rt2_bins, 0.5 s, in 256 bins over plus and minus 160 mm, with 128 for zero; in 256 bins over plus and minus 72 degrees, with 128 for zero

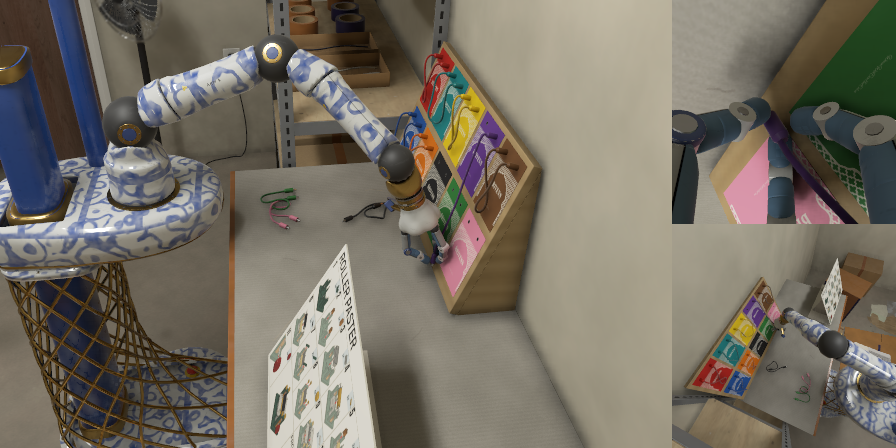R 688 -187 55, 37 -4 -93, 93 4 37, 16, tips 0 -19 146, 9 8 143, -15 6 146. Base. Camera 326 -1332 963, 10 81 -57, 99 -13 -1

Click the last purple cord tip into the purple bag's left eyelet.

0 128 128 128 128 128 128 200 128 128 128 136 130 131 131 135 128 128 128 128
